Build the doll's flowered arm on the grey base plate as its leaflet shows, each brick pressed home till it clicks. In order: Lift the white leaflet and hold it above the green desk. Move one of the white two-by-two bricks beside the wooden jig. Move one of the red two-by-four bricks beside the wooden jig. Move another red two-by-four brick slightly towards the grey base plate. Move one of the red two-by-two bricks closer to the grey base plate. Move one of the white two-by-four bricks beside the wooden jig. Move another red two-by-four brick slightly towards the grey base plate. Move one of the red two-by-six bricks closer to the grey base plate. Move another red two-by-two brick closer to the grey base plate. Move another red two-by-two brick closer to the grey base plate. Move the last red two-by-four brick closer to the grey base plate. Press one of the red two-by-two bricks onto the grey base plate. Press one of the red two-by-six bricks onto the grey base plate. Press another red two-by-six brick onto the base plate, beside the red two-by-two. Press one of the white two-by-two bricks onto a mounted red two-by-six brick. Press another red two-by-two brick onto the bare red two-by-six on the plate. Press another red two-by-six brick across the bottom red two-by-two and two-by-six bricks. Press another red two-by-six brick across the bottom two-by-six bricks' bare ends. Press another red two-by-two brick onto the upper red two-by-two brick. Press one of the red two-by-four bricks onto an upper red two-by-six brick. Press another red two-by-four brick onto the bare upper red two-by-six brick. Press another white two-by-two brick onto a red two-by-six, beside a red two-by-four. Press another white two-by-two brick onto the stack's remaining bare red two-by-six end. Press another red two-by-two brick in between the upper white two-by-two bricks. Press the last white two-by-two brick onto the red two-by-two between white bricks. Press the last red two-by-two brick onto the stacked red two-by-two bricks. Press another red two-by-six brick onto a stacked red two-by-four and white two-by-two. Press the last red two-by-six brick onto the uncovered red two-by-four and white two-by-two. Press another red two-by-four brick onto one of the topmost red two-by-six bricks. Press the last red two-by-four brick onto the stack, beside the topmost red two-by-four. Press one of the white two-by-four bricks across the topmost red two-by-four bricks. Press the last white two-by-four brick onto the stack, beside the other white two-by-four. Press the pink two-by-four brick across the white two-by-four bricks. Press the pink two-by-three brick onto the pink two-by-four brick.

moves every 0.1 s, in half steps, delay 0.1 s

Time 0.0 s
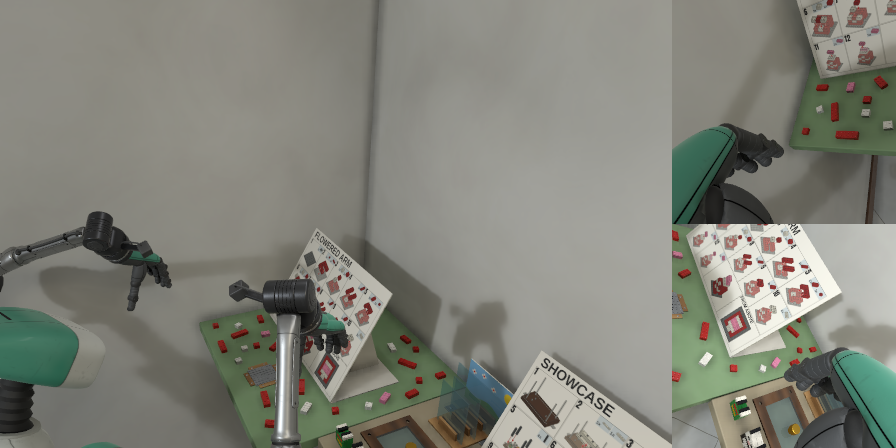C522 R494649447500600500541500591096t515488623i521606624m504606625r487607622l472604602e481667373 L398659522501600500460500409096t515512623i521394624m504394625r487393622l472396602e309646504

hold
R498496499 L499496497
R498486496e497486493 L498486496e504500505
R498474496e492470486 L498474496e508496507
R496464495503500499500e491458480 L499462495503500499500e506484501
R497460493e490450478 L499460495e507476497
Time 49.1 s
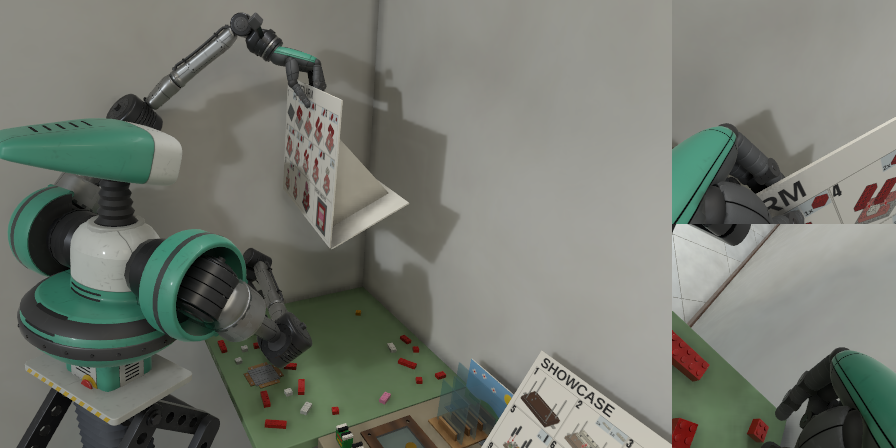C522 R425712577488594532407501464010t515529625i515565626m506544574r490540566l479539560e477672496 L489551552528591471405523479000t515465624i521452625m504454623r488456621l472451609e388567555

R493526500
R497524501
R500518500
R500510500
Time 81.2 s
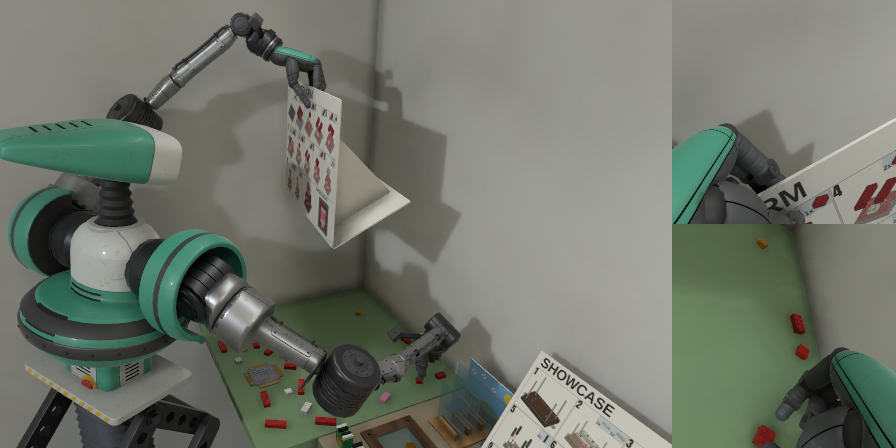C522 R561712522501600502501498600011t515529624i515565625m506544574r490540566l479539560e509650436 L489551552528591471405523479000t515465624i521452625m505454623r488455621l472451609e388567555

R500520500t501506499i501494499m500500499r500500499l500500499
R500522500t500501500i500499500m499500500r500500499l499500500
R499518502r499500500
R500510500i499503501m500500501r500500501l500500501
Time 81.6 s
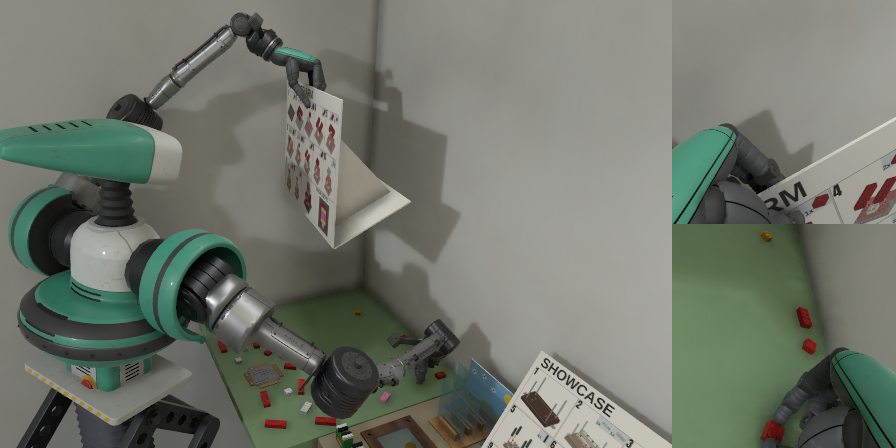C522 R561717522500600502501498600008t515530624i516563625m506543574r490540566l478539559e508652438 L489551552528591471405523479000t515465624i521452625m505454623r488456621l472451609e388567555

Rl501500500
R498504499
Rt499498501
hold
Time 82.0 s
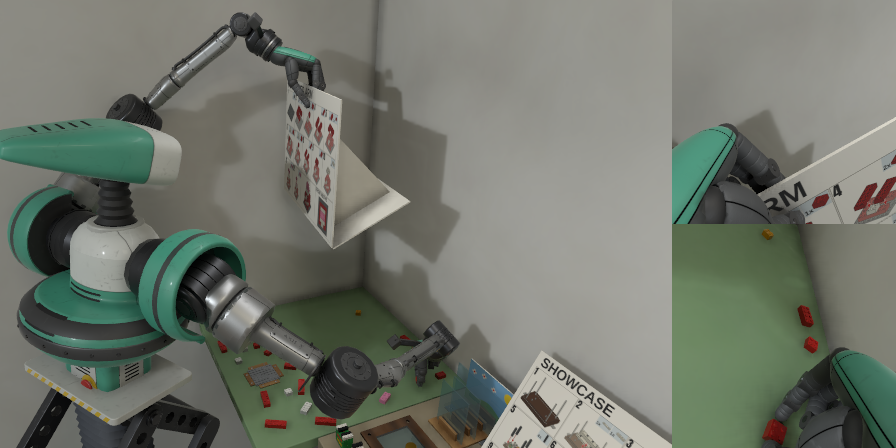C522 R561717522501600502501498600009t515530624i515565626m506543574r490540566l479539560e508652438 L489551552528591471405523479000t515465624i521452625m505454623r488456621l472451609e388567555

Rt499500501i500497500
Rt500504500i501493500
R498504499500498500500t500505500
R497504501t500506500i501493500
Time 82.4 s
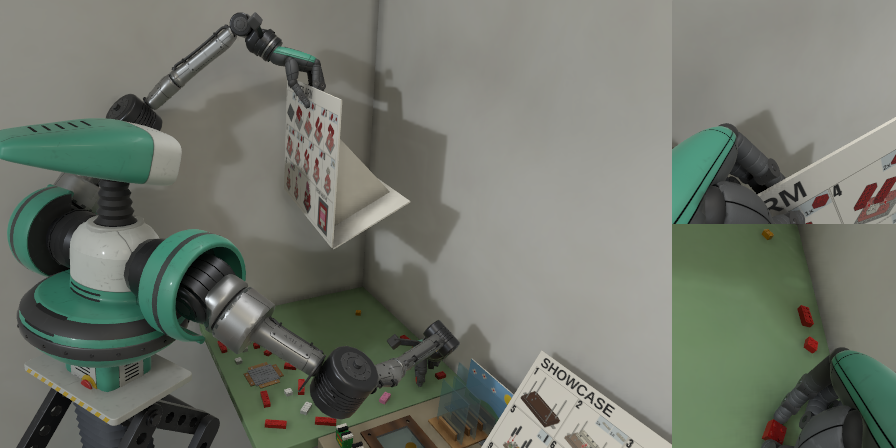C522 R561717522501600501500499600005t515532625i516560626m506543574r490540566l479539560e508652438 L489551552528591471405523479000t515465624i521452625m505454623r488456621l472451609e388567555

Rt500503499i501495499
Rt500508497i501492497m500500498r500500498l500500499
Rt501512496i502488495m500500497r500500497l500500497
Rt501513496m500500497r500500497l501500497
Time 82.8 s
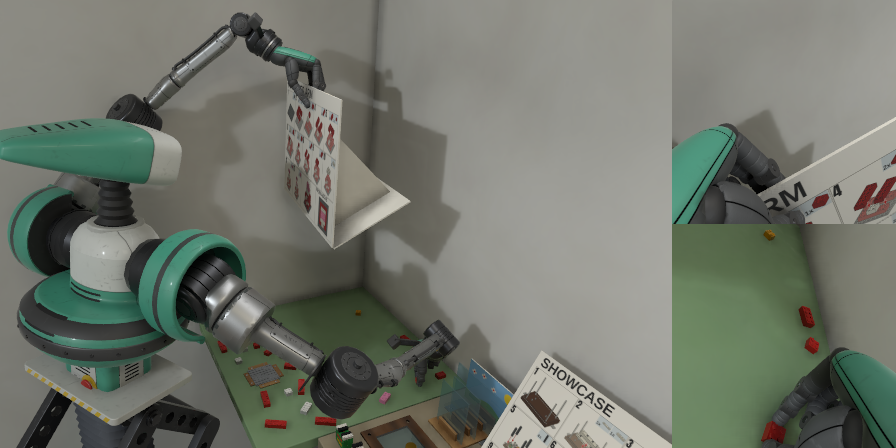C522 R561717522501600501500499600004t515532625i516558626m506544573r490540565l479539558e508652438 L489551552528591471405523479000t515465624i521452625m505454623r488456621l472451609e388567555

Rt501513496m500500497r500500497
Rm500500497r500500497l501501497
Rm500500497r500500497
R499502502m500500497r500500497l500500498
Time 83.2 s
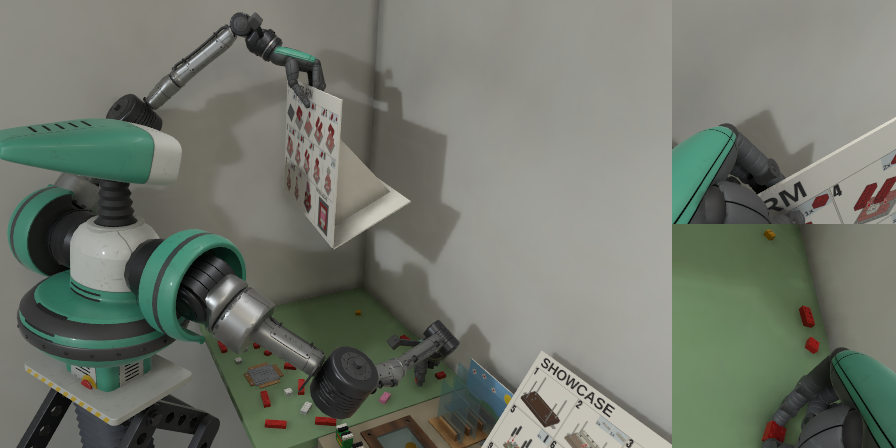C522 R561717522501600501500499600004t515532624i516558626m506544569r490540561l479540555e508652438 L489551552528591471405523479000t515465624i521452625m505454623r488456621l472451609e388567555

R497488501500498500500m500500497r500500497l500500498
R494472499500496500500
R469460486502488501500t502513496m500500497r500501498l500501498
R433462471500476500500
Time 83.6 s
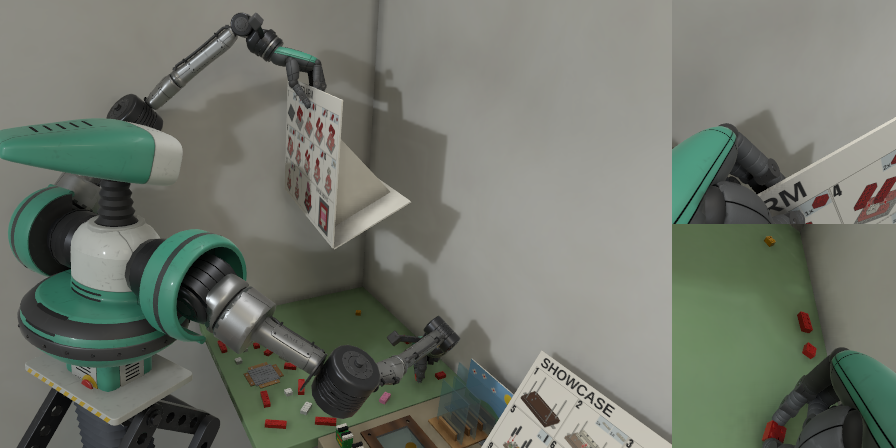C522 R559712521501600502496498600004t515532624i516558626m506544566r491540558l479540552e509649434 L489551552528591471405522479000t515465624i521452625m505454623r488456621l472451609e388567555

R407474460500468500500
R394488455500466500500t502512497i502488496m500501498r499501499l500501499e500418437
R392496458501466503500e514378462
R393500464501466503500e523348500
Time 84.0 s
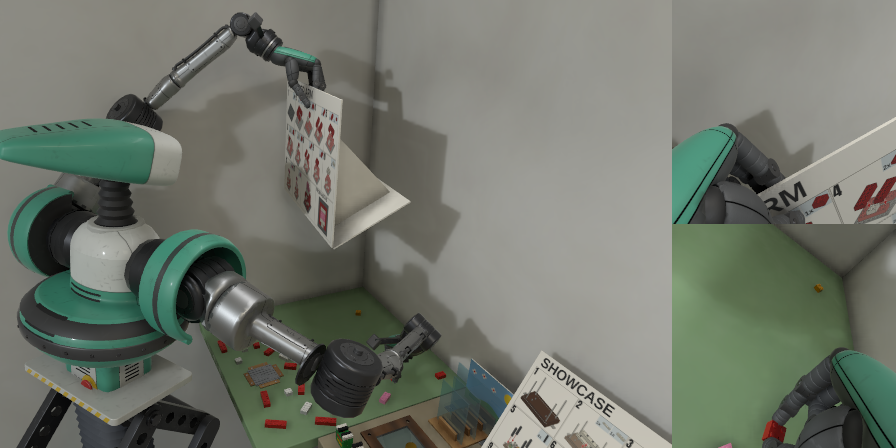C522 R538709513501600502472499596004t515533624i517558626m506545563r490541557l478541551e510631422 L489551552528591471405523479000t516465624i521452625m505454623r488456621l472451609e388567555

R396500463499466502500t502513496i501488496r500502499e516360519
R393502457499466502500e502400515 Le499498497
R388500454499466502500
R388500454499464502500
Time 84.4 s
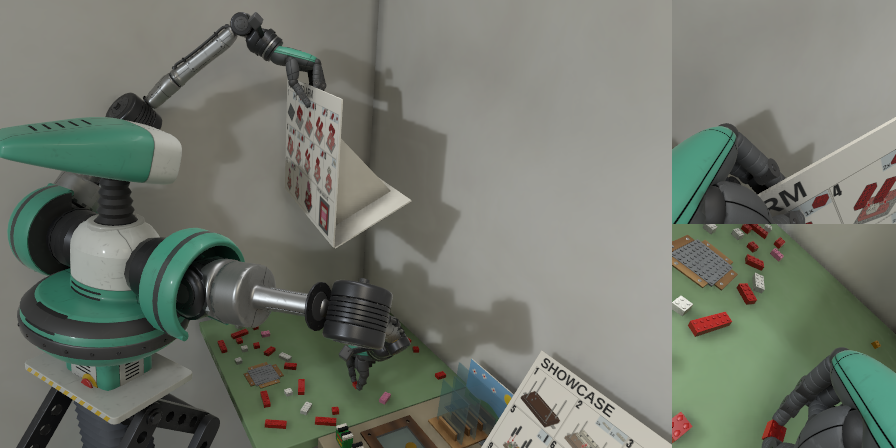C522 R515709505500600501449499586004t516533624i516559626m506545563r490543556l478541551e511607425 L489551553528591471405522479000t515465624i521452625m505454623r488456621l472451609e388567555

R387498455499462502500
R384500456499462502500
R390506457502464501500e497478505
R402518462502468501500
